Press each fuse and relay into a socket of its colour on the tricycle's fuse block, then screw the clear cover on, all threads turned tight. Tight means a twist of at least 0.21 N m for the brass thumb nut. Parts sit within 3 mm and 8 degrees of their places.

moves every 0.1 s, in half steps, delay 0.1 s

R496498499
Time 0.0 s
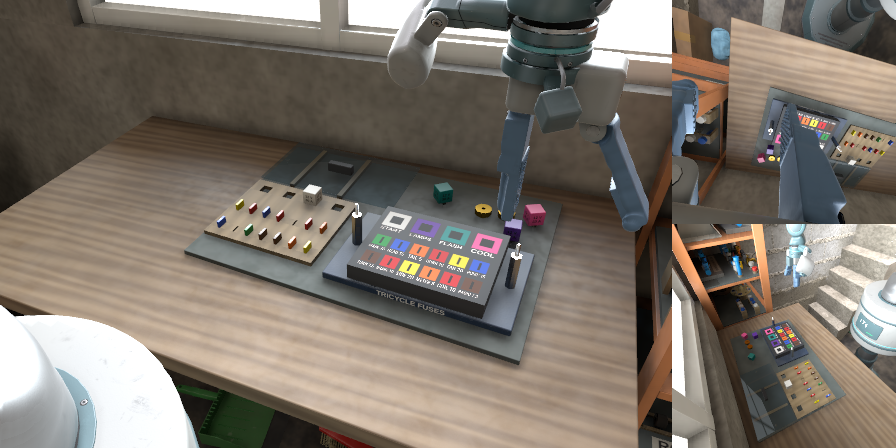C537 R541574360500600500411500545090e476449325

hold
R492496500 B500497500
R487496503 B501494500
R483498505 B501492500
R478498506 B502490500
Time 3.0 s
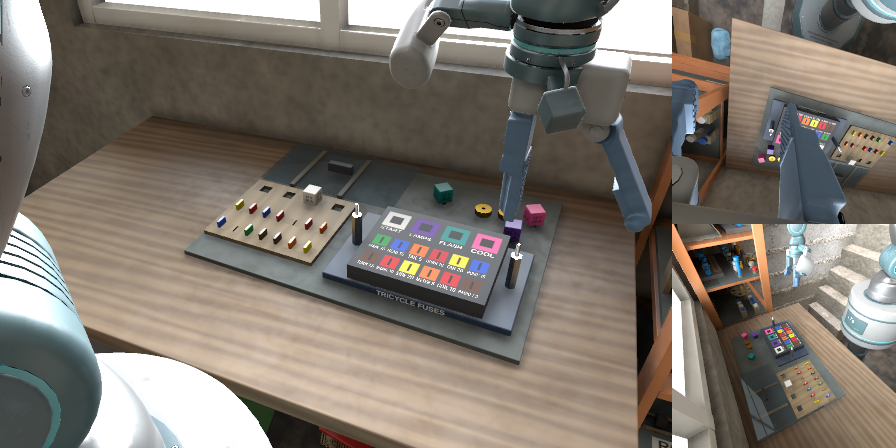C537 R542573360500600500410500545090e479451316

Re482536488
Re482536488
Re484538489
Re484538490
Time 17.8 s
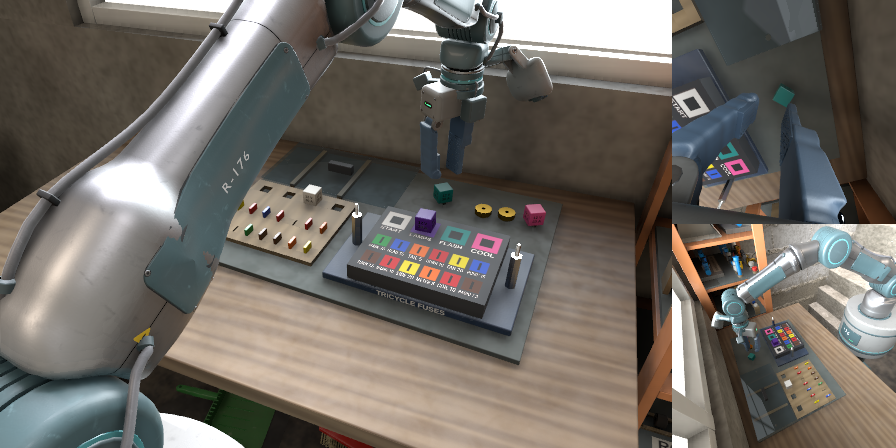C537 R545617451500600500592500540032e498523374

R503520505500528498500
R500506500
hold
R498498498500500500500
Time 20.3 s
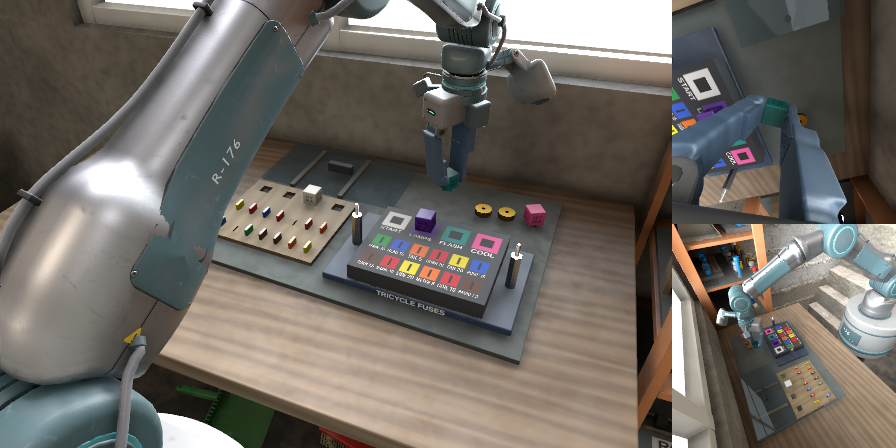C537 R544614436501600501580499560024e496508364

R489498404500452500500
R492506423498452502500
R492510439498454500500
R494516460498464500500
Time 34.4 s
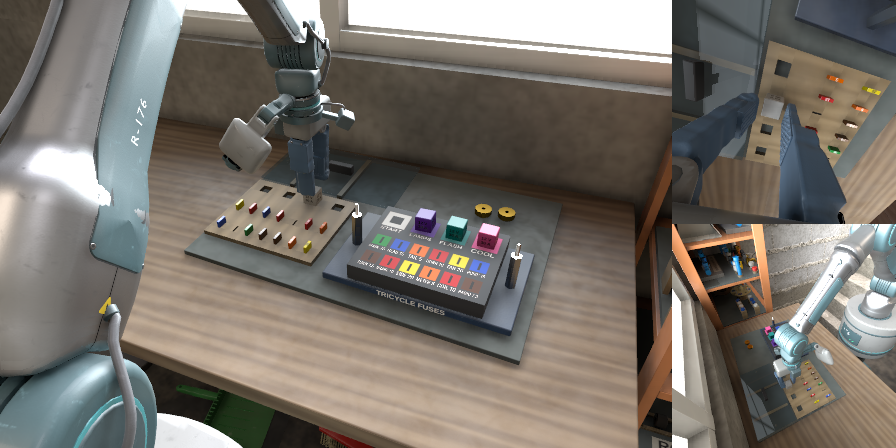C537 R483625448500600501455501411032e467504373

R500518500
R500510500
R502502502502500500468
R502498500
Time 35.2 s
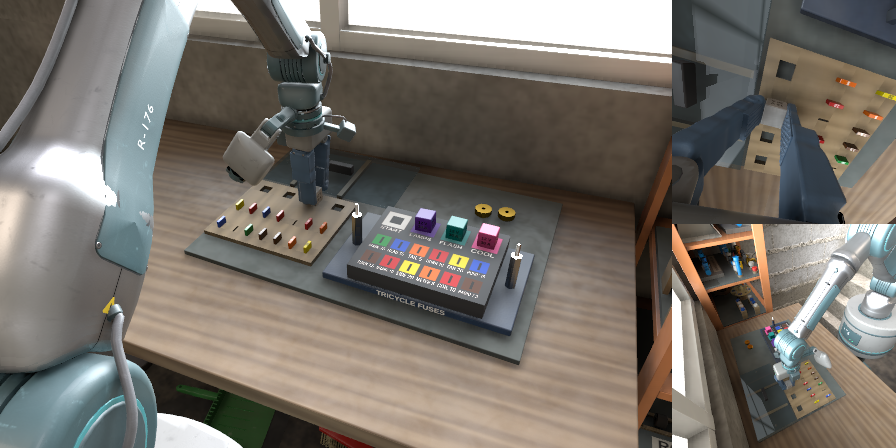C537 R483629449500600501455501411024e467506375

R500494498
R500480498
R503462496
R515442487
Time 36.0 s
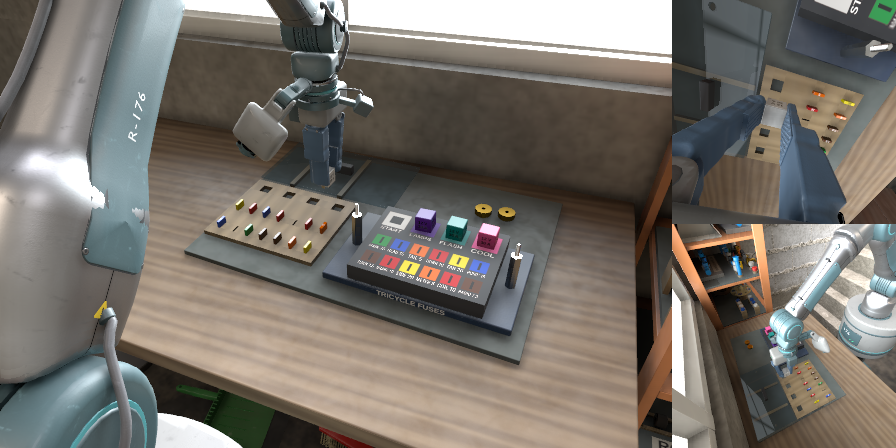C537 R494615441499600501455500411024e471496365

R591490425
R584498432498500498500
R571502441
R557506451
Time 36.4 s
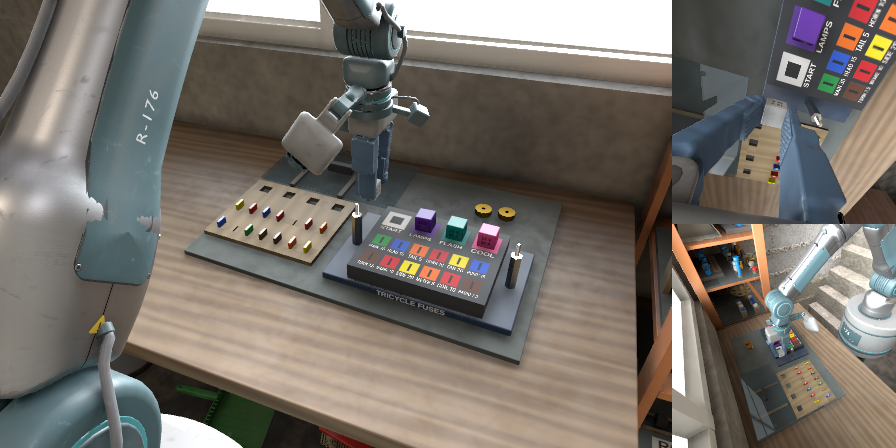C537 R512614427500600501455500411024e479493358

R545510460
R528516475498500500500
R513518486
R503512496
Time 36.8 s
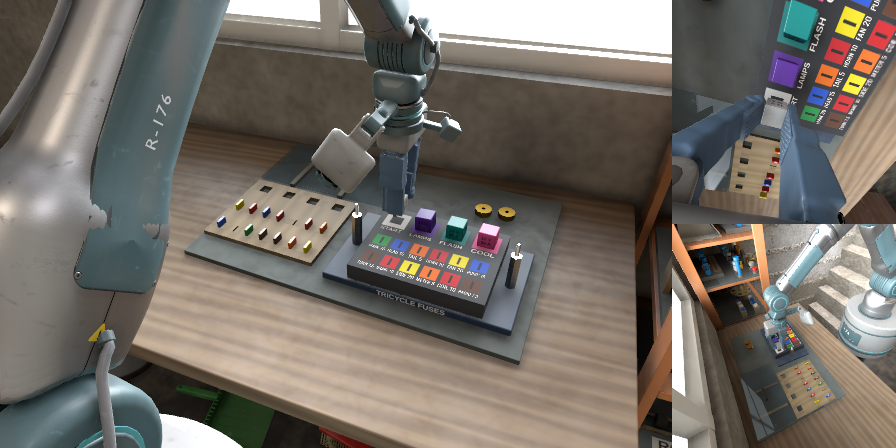C537 R518617422500600500455499411024e483494357

hold
hold
hold
R498498498
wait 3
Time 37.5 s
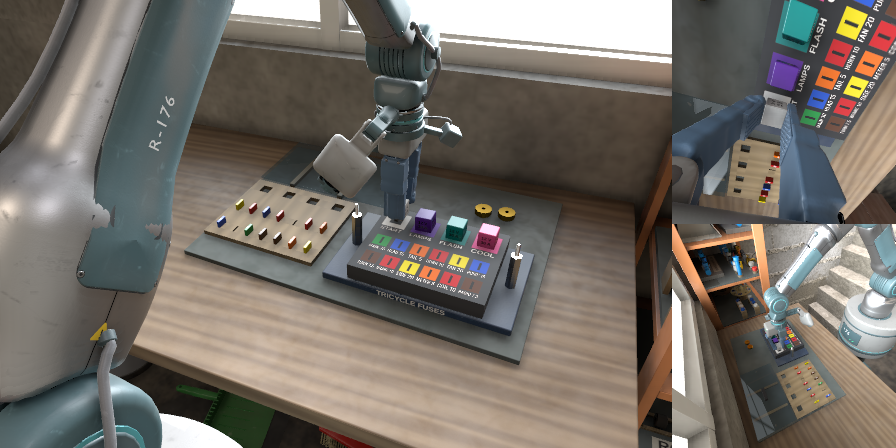C537 R519618422500600500455500411024e483494357

hold
hold
hold
R498498500
R496498501
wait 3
R500500498
R500504498500498498500
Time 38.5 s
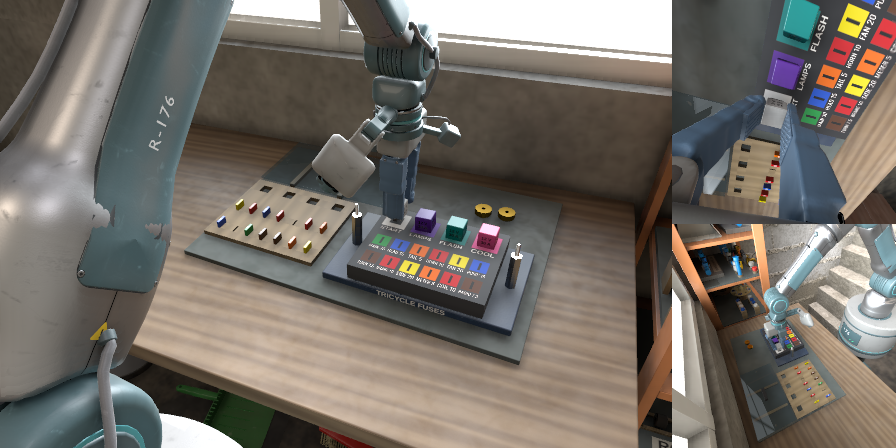C537 R518618422500600500455500411024e483494357

R500506498
R498508498
R500518498
R500532498
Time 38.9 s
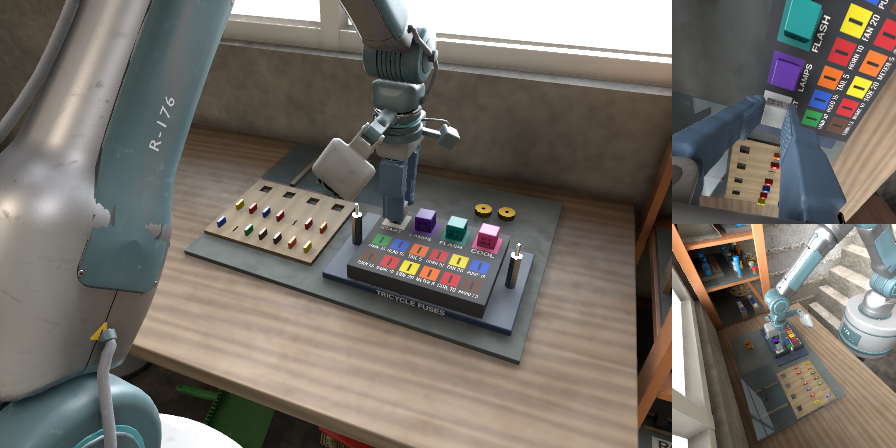C537 R518619422501600500456500410024e483495358

R500542498
R500552498
R500550498
R500544498
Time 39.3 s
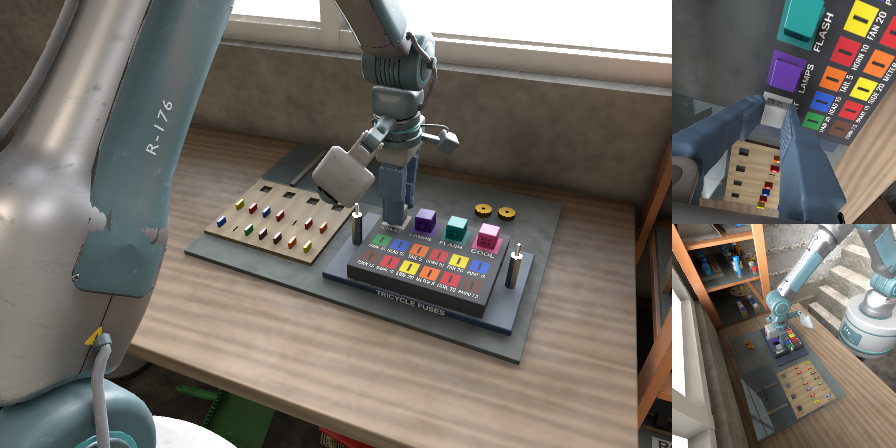C537 R518621422501600501456502410024e484496359

R500528498
R500510498
R500500498
R500494498
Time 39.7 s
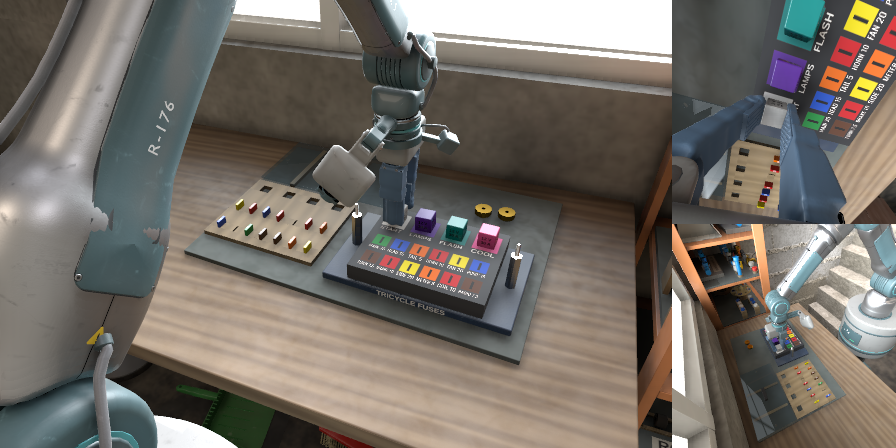C537 R518621422501600500456501410024e484495358

R500492498
hold
hold
R500492498500502500510
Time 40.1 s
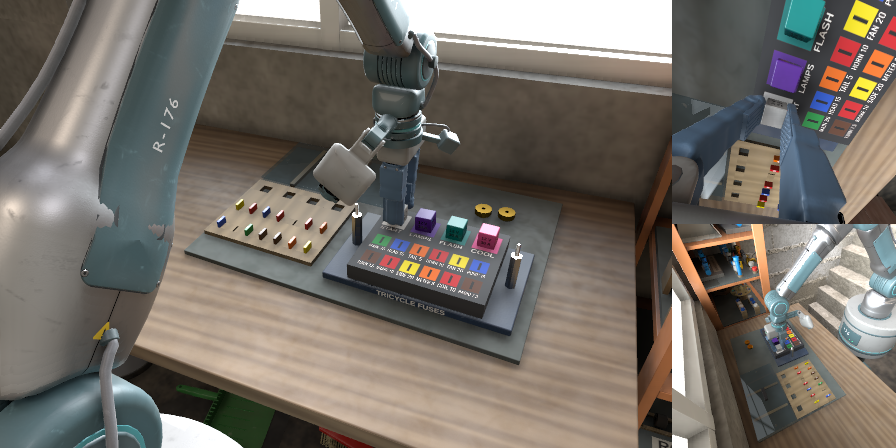C537 R518621422500600500456500410024e483495358

R500492498500502500508
hold
hold
hold
hold
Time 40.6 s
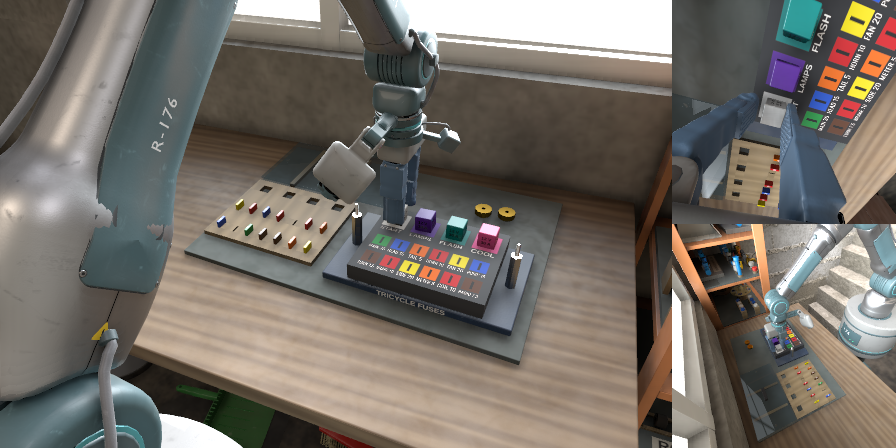C537 R518620422500600500455500411032e483495358

R496486499
R492466498
R468456508498500502491
R430466522495500503500
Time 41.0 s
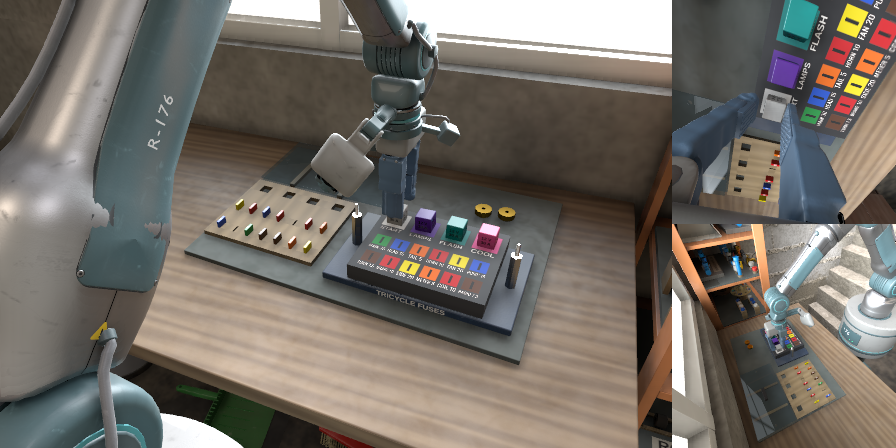C537 R516615423500600499455499411032e481492356

R398482540493500505500
R382490549491500504500
R377496550491500504500
R376502548493500505500
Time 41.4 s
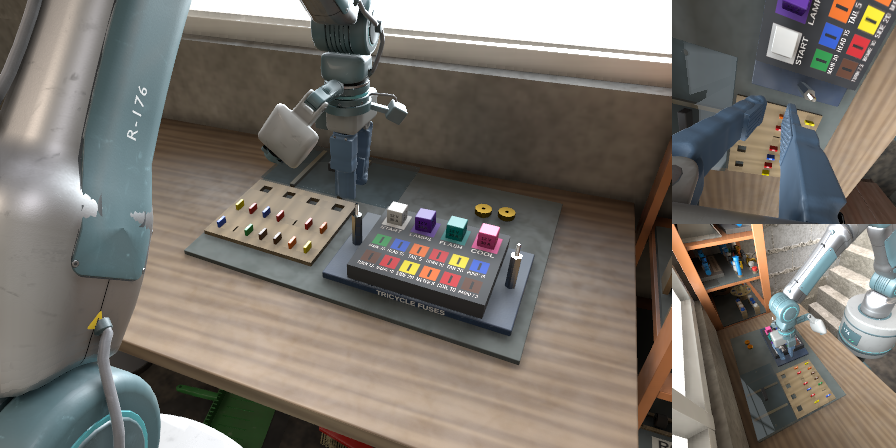C537 R493613432498600493455493411023e471494362

R382508545495500505500
R391514541495500505500
R408526530492500507500
R427536519492500507500
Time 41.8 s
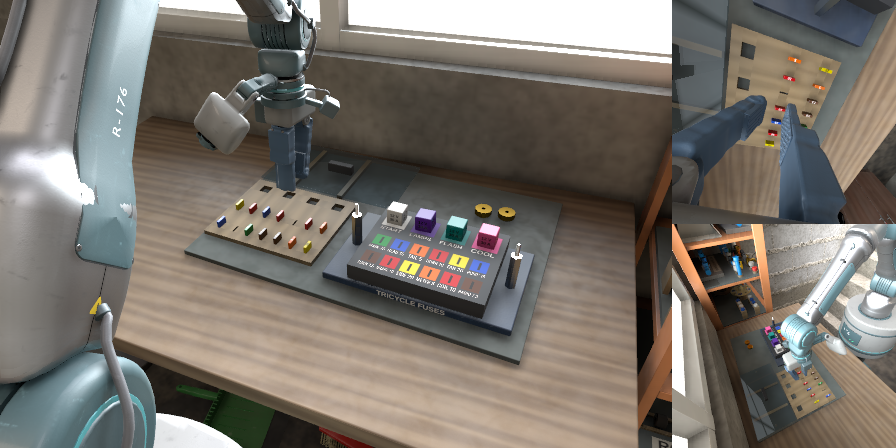C537 R471616440495599488455487412023e462499369

R451542508494500507500
R474540499495500505500
R489528494
R497512495
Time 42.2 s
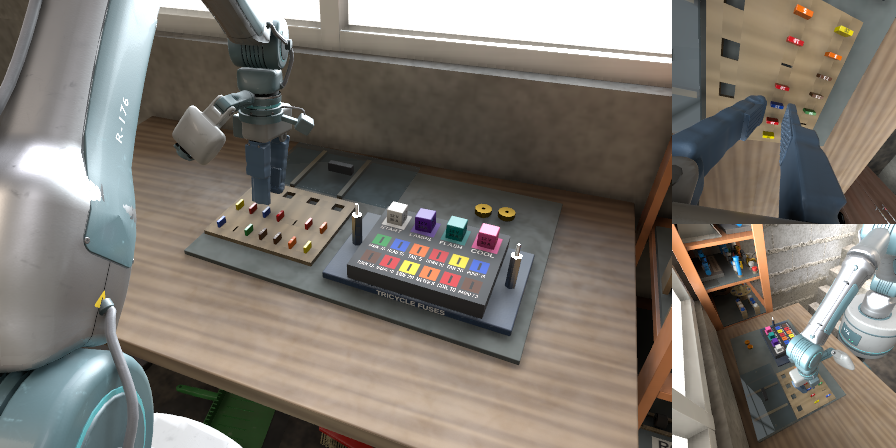C537 R464624441492598484455482412023e459505375

hold
R500498498500500502500
R500498498
hold
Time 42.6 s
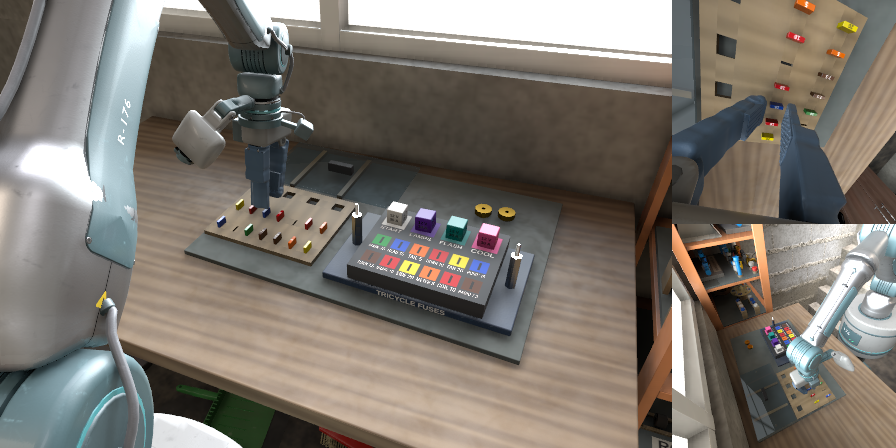C537 R463625441491598483456481412023e460505375

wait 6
R503496496
hold
hold
hold
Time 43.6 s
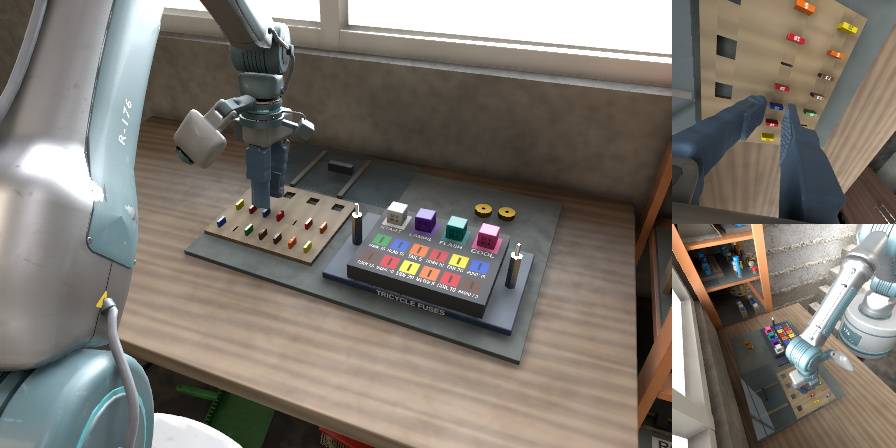C537 R464625441491598484456481412023e460505375

R499512496
R497526493
R498528491
R499518494
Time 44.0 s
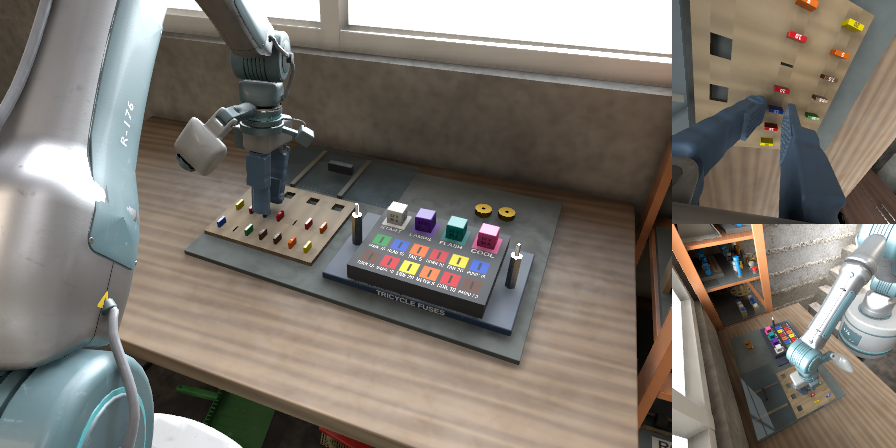C537 R463629440491598483456481412023e460507376

R500510498
R502504500500500500477
hold
hold
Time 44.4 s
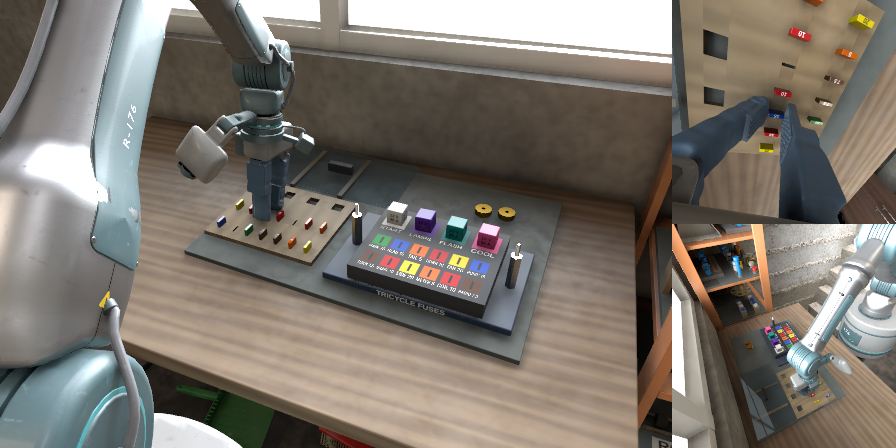C537 R463631440491598483456481412018e460508377

hold
R500494498502502500500
R500478498502508500500
R503456496500518500500
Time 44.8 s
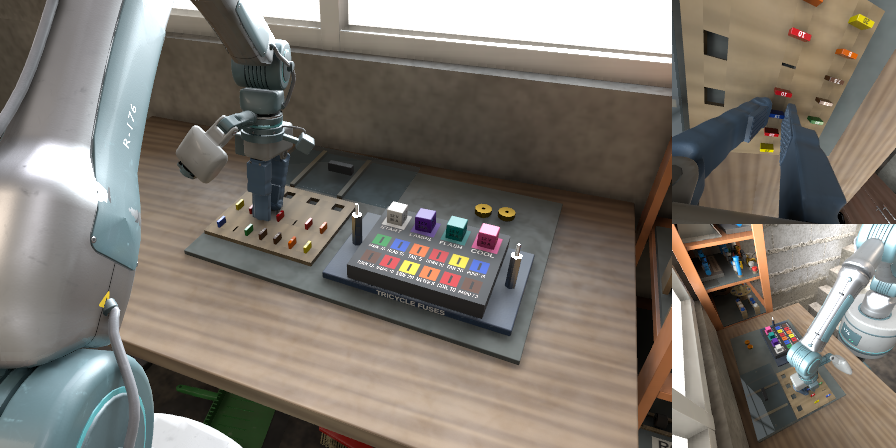C537 R463629440491598484454481413017e460507376

R509430494500546500500
R523412486500574500500
R551408472500590500500
R576418457498592502500
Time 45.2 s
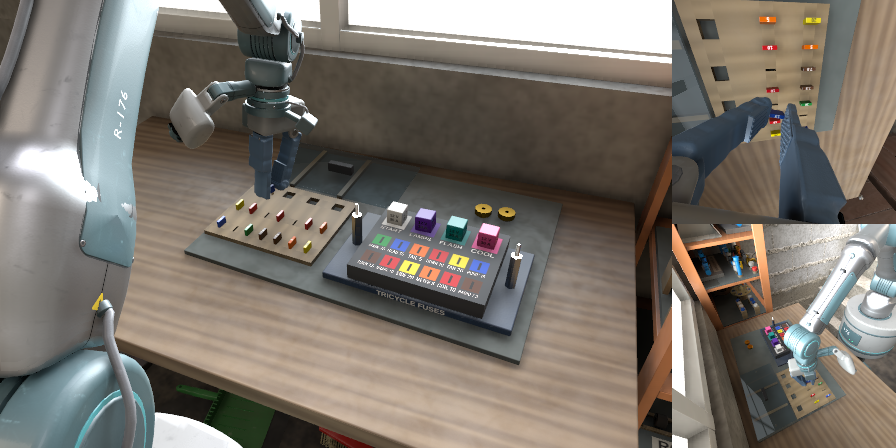C537 R468614438485598490420482442017e463497367

R597442447500590502500
R608464441500590502500
R613482438500590500500
R617490438498592500500
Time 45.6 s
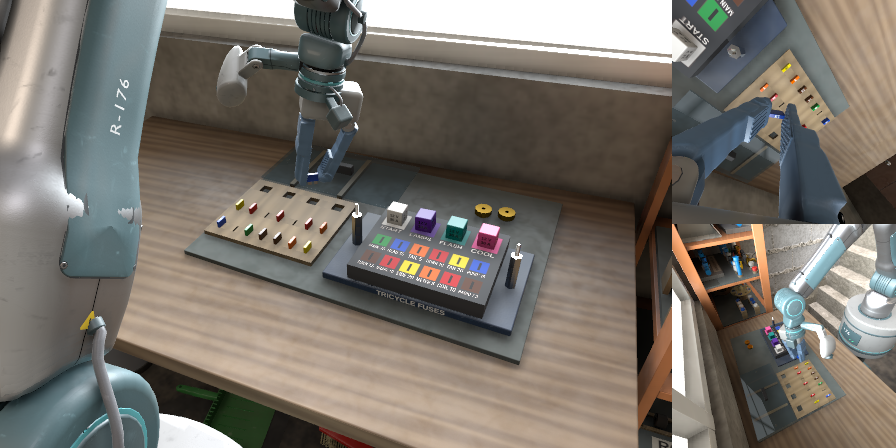C537 R490605427480598501402480503017e473488354

R617496438500590500500
R617498438500590500500
R617498437500590498500
R617500438500592498500
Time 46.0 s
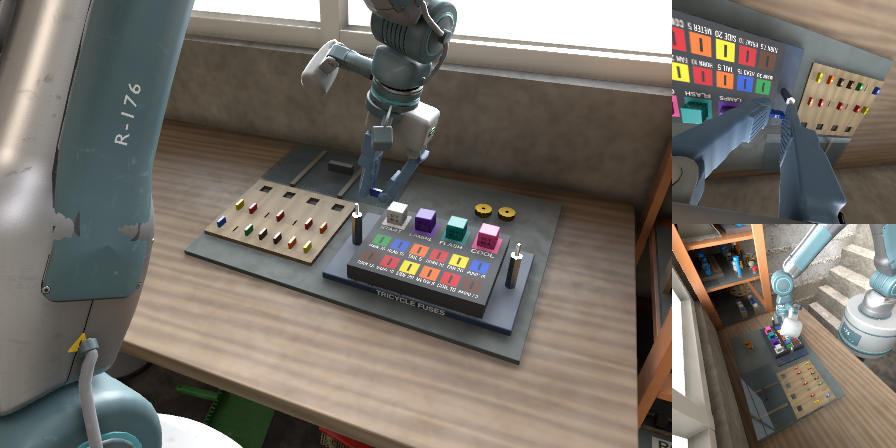C537 R514605415483598514424478562017e482484343

R617506440500590498500
R612512442498590498500
R601522447498590498500
R585532454500592498500
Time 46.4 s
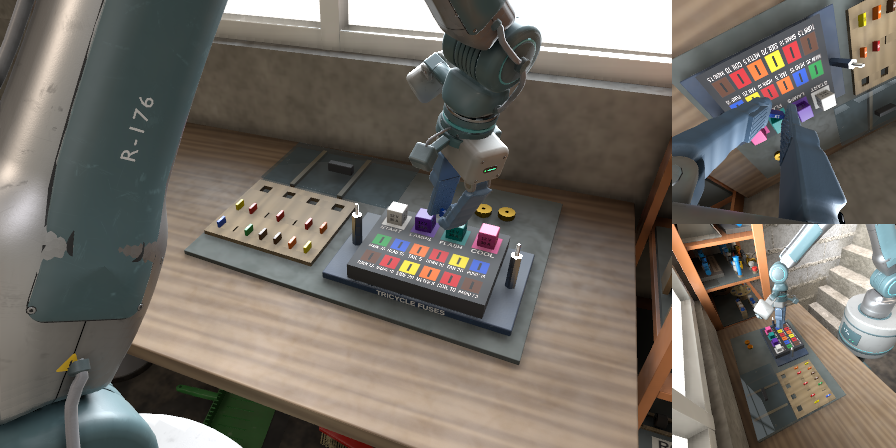C537 R538608403494598521478478595017e490484337

R562544466501592496500
R541548478499586496500
R518544492499568496500
R504532499498546498500
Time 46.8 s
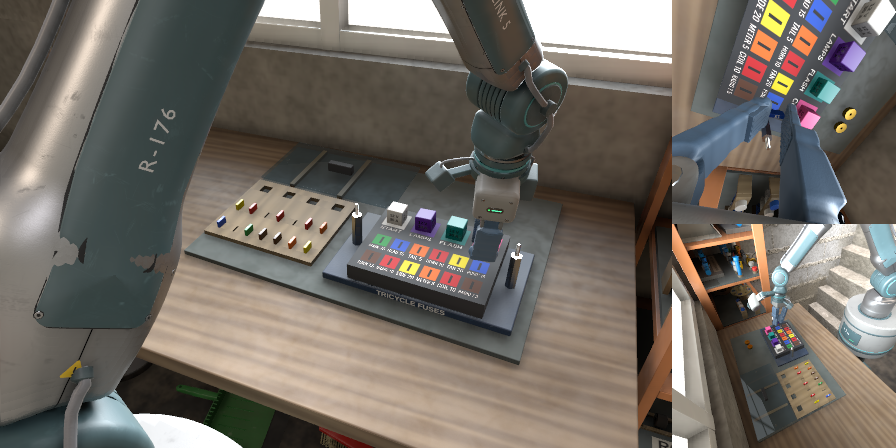C537 R548617398508598521535478591017e494487338

R498518500500524498500
hold
hold
hold
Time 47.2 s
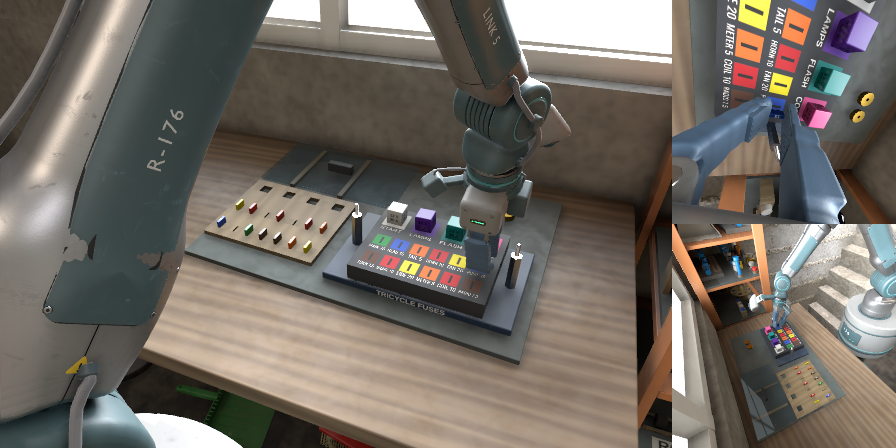C537 R548620398511597520544477587017e494488339

hold
hold
R496498501
R494498501
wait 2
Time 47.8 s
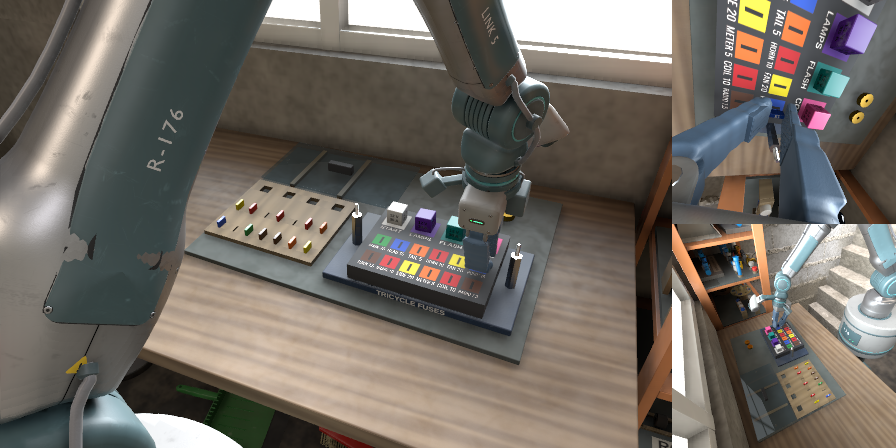C537 R548620399511597520544477587017e494488340

R498496500
hold
R498500500
R498506500
R498508500
R498508500
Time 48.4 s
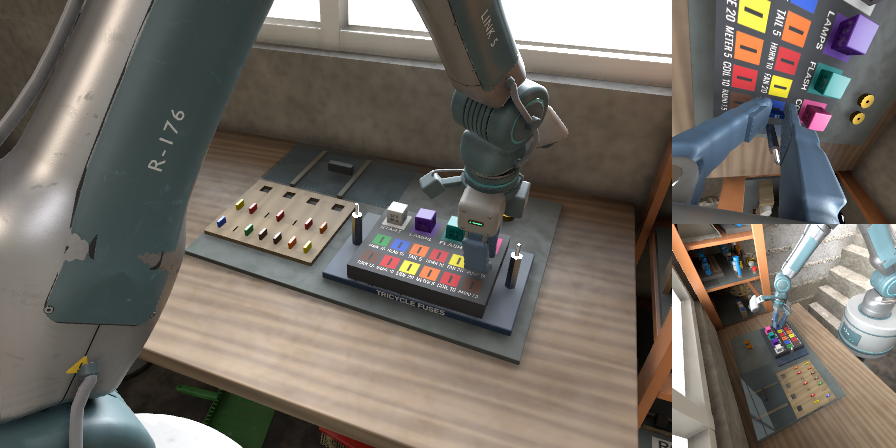C537 R548621399511597520544477587017e495488340

R498514500
R498524498
R498532500
R498536500
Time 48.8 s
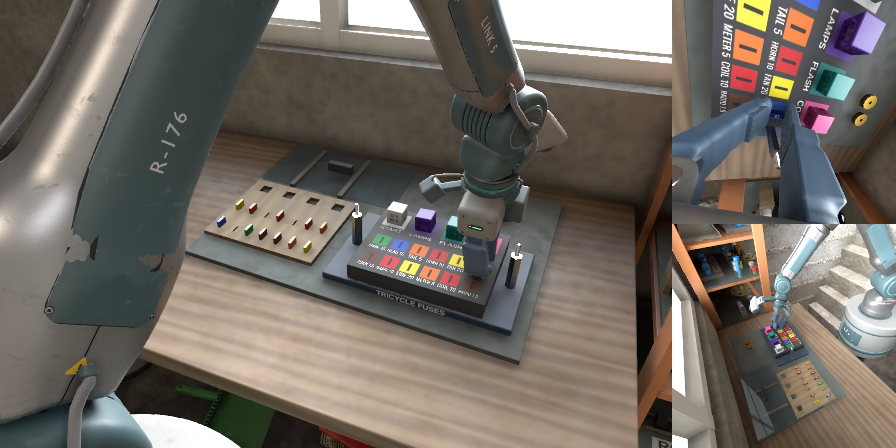C537 R548623399511597520544477587017e496489341

R498532500
R498530500500500502500
R498520500
R498508500
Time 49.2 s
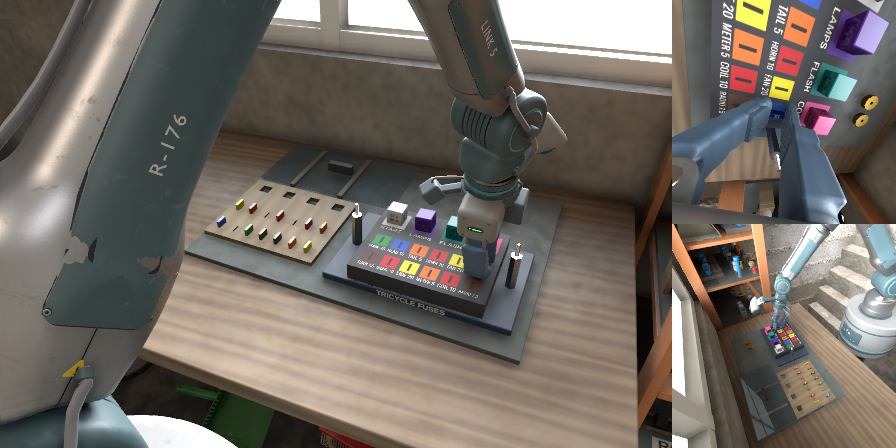C537 R548623399510597520544477587017e496490341

R498500500500500500500
R498494500
R498492500
hold
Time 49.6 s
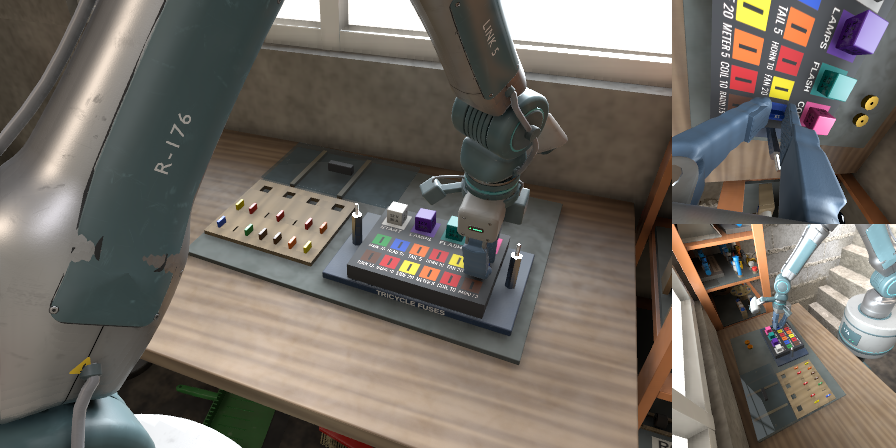C537 R548623399510597520544477587017e496489341

hold
R498492500500500500510
R498492500500500500506
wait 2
R493488496
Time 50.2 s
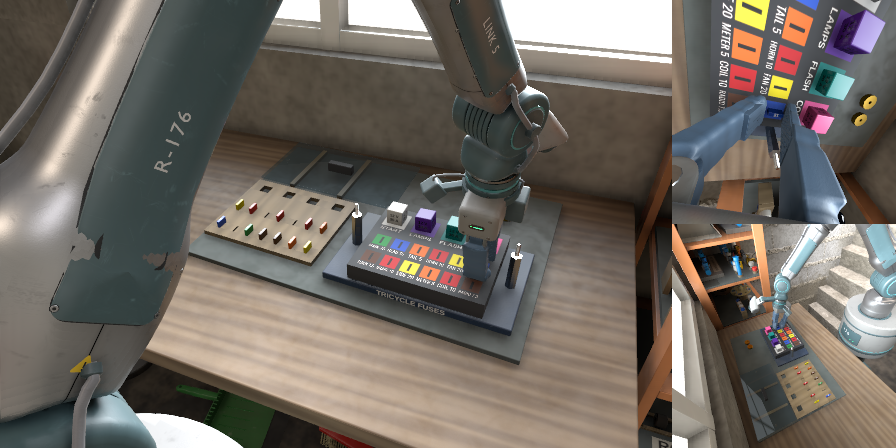C537 R548622399510597520544477587023e495489340

R488470498
R467460503
R434462515
R403474527
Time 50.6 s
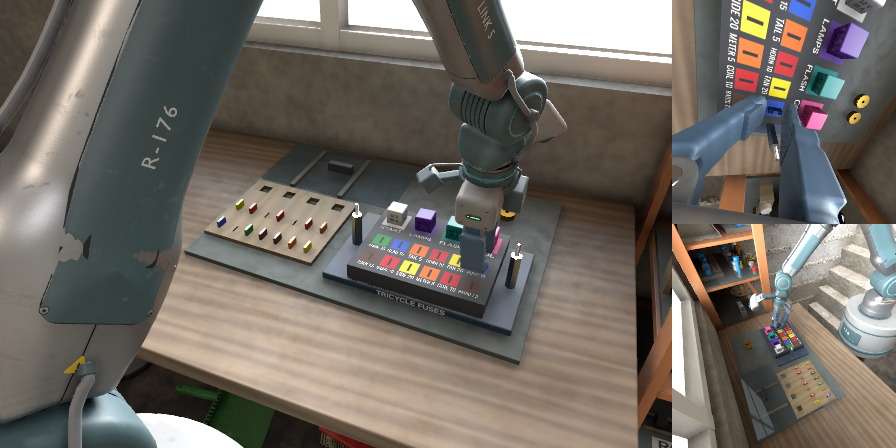C537 R544616399510597520544477587023e489484338

R386484536498500502500
R380492538
R378494538
R378498538
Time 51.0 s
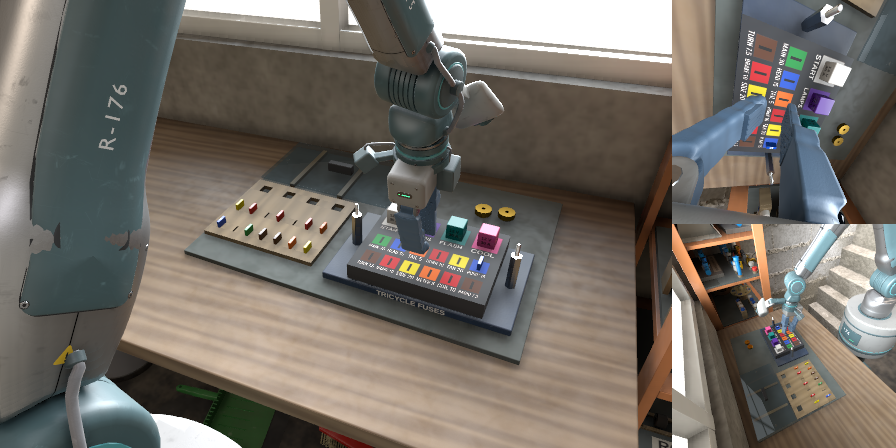C537 R521614406510598519544478587023e477481340

R382502539
R388510538498500502500
R399516536
R414524531
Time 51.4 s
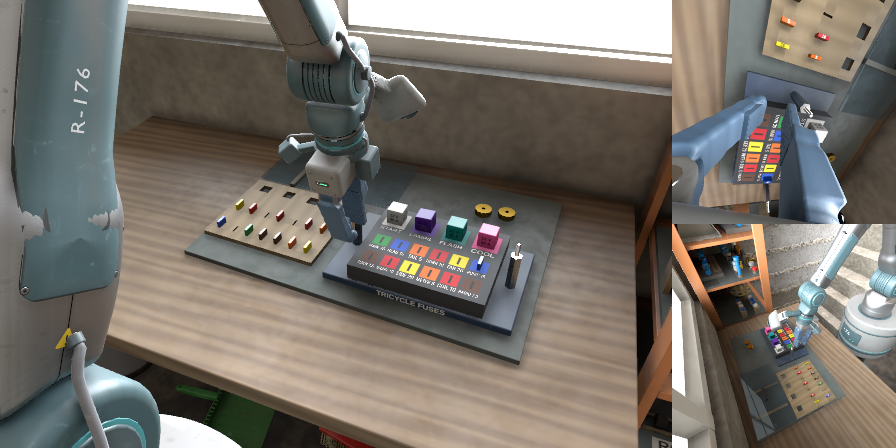C537 R497615414510598518544479587023e467480345

R435532527
R457536520500498502500
R479536514
R492526507500500502500
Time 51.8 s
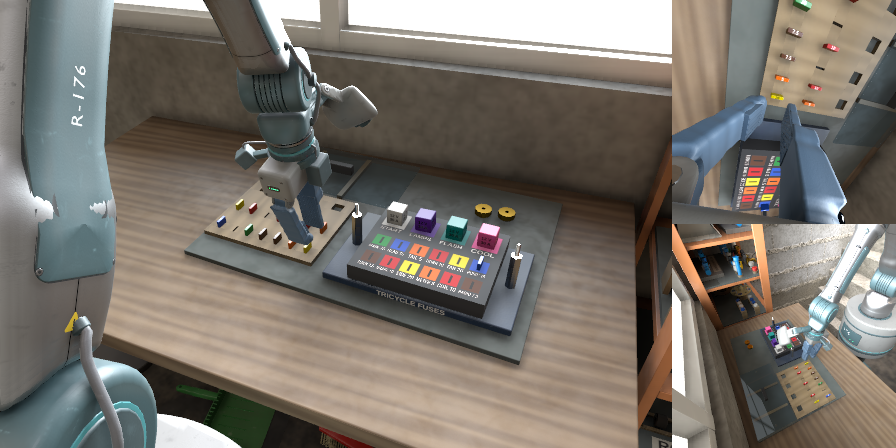C537 R485622419510598517544480588023e464484352

hold
hold
hold
hold
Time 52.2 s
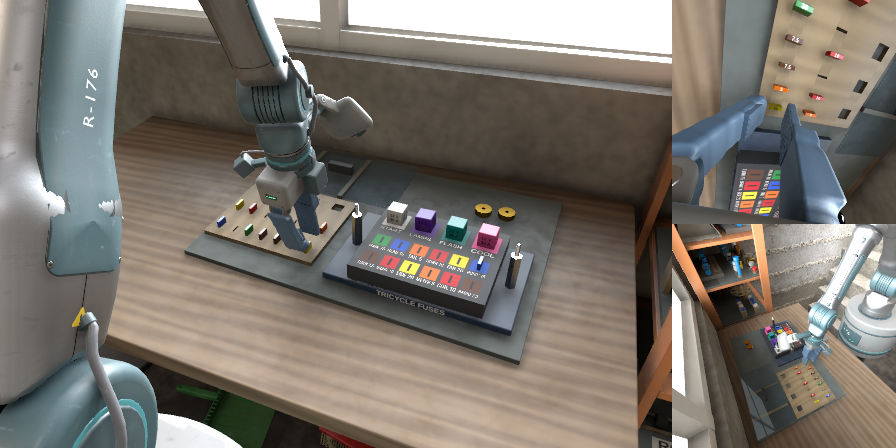C537 R484625420509598517544481587023e464485353

hold
R503498496
hold
hold
hold
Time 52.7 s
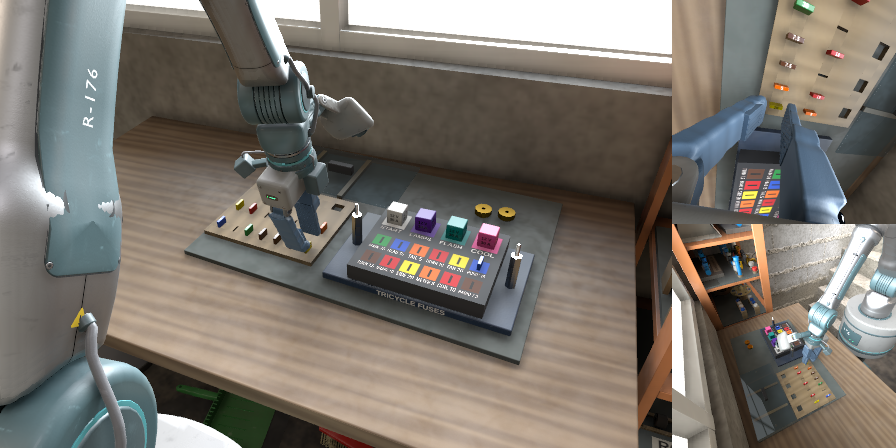C537 R485625419509598517544480587023e464485353

R502512500
R504526503
R504530503
R502520502
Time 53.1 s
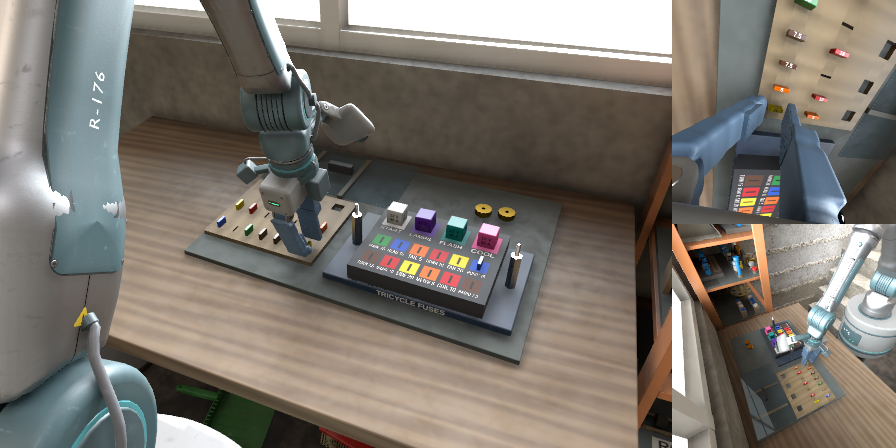C537 R485629420509598517544481588023e466488356

R500510498
R499504496500500500477
hold
hold
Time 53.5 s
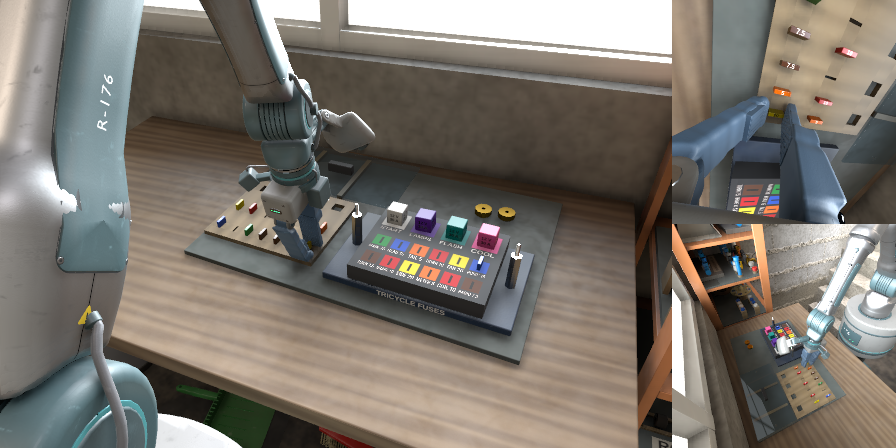C537 R485631420509598517544481587018e466489357

hold
R498494498
R498478498
R503456496
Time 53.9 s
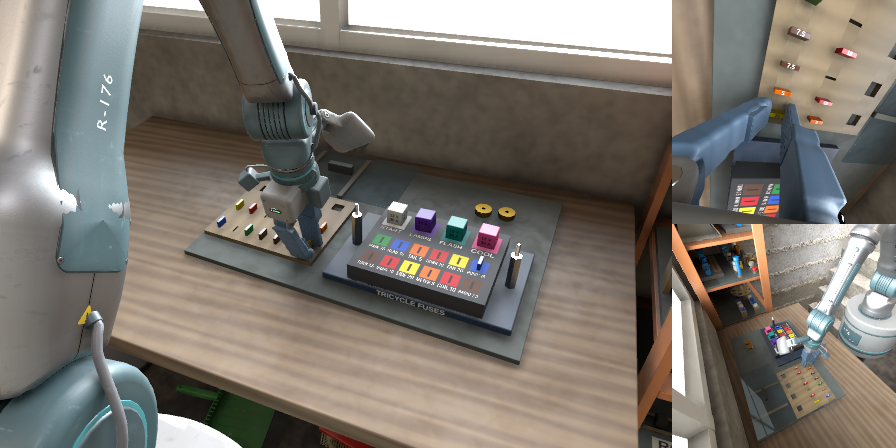C537 R485629420509598517544481587017e465488357

R516430493502500500500
R533412487
R566414477
R595430467
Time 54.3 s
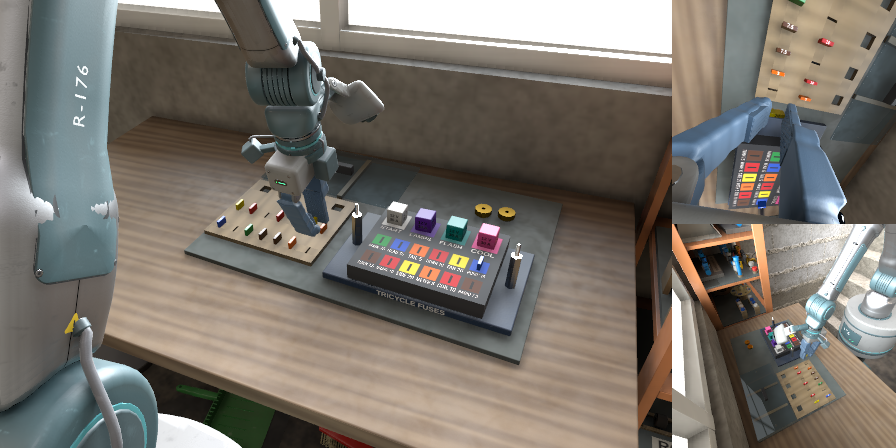C537 R492614418509598518544480587017e466481345

R617456459500500498500
R626476455
R628492453
R626502455500500498500
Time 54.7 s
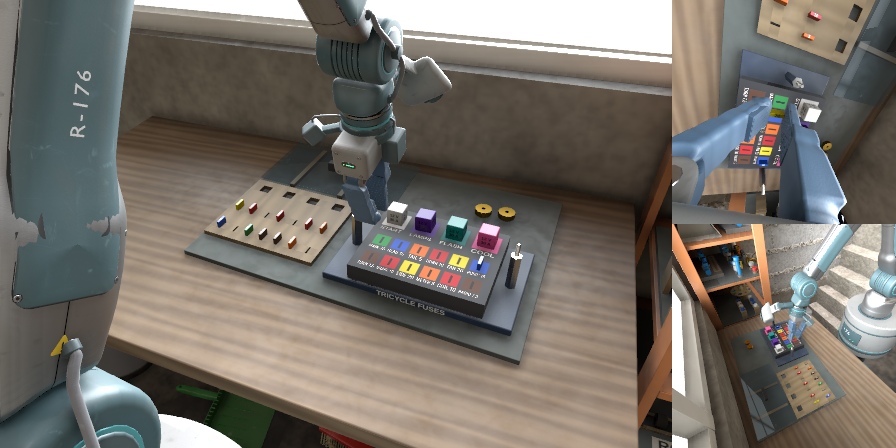C537 R517608410509598519544479587017e476479339

R613514458
R598526463
R573536472501502496500
R551542482
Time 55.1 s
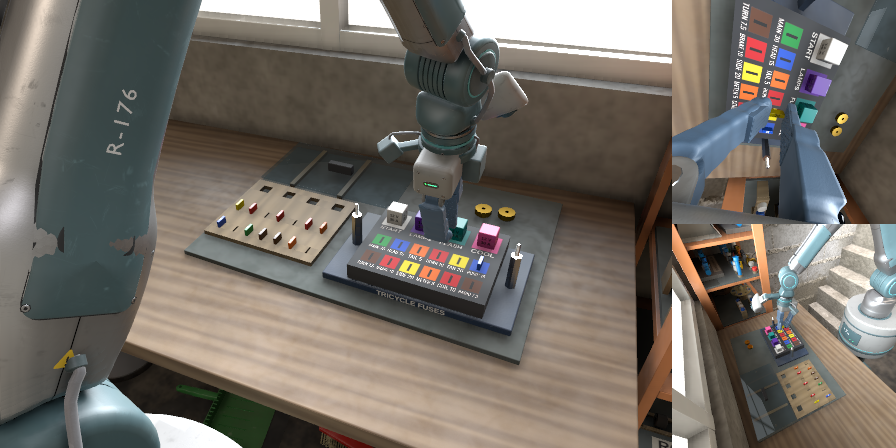C537 R538613403509598519544479587017e487484339

R524540491
R509532496502500498500
R500516498
hold
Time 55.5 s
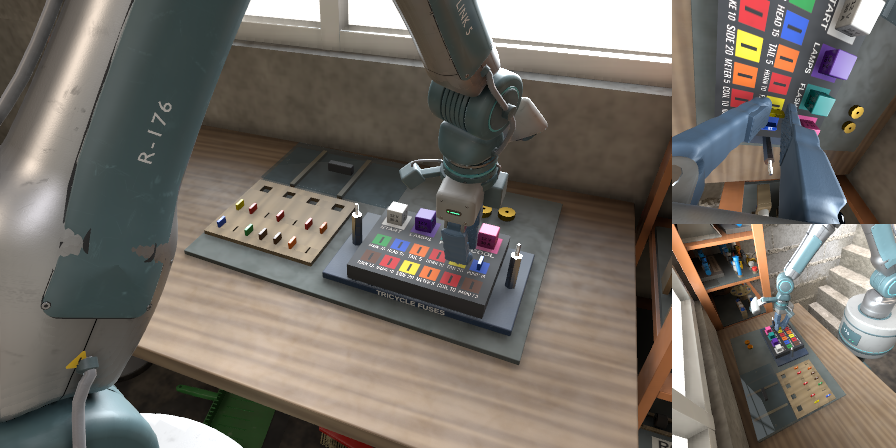C537 R542620402510597520544477587017e491487341

R496498499
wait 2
R498498500
hold
R496498501
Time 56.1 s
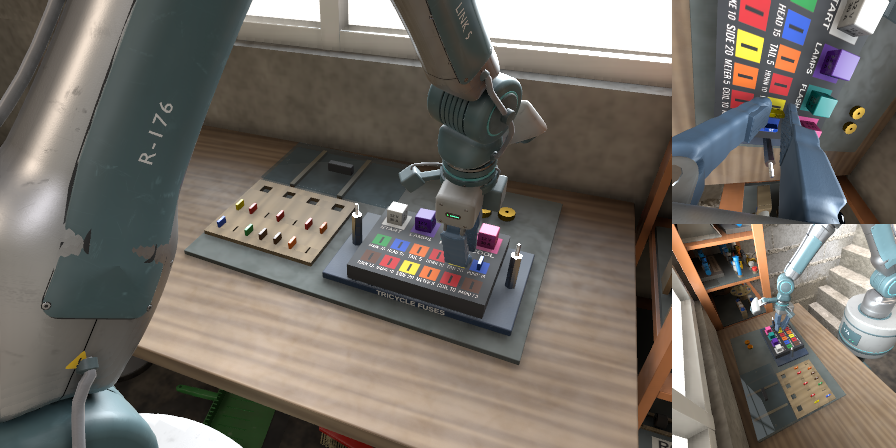C537 R541620402510597520544477587017e491487341

hold
hold
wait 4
R498500498
R498504498
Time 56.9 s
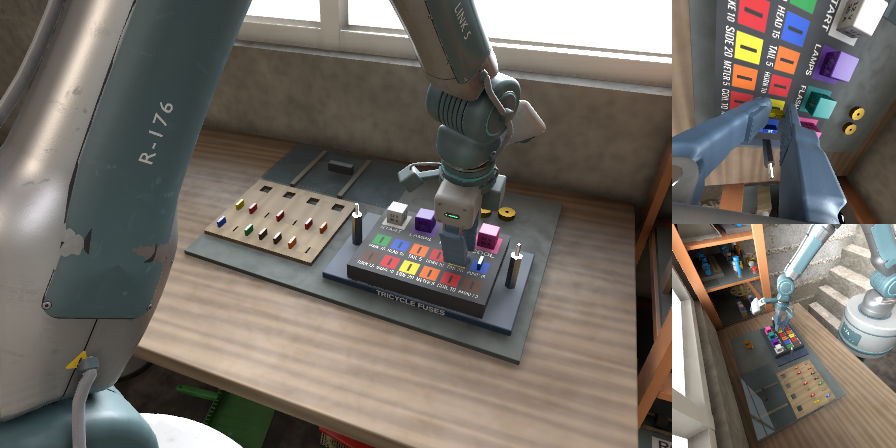C537 R541620402510597520544477587017e491487341

R498506498
R498508500
R496516499
R496526499
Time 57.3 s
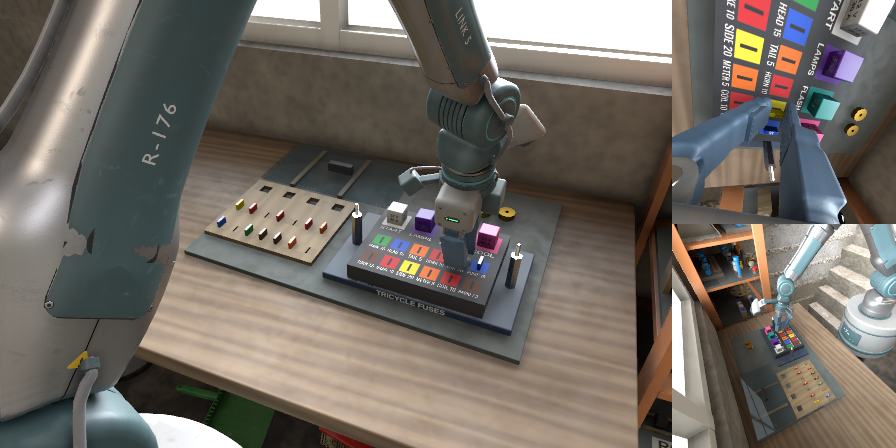C537 R541622402510597520544477587017e492488342

R496532499
R496538499
R496536499
hold
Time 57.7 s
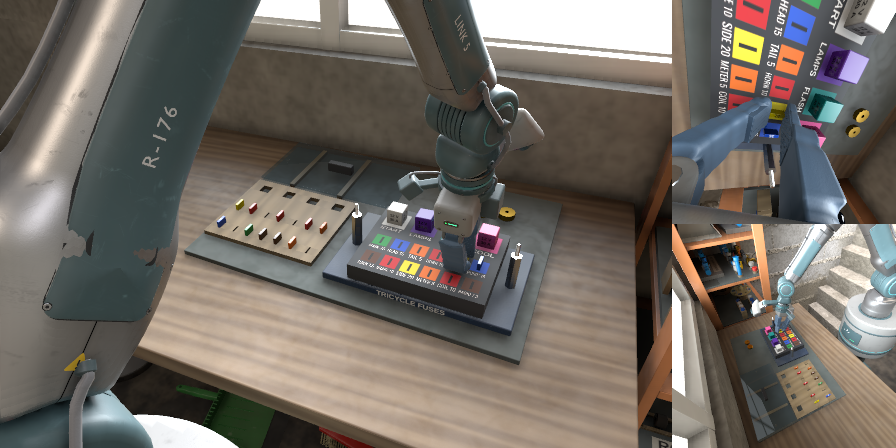C537 R541623402511597521544477587017e493489343

R496520499
R496510499
R496500499
R496494499
hold
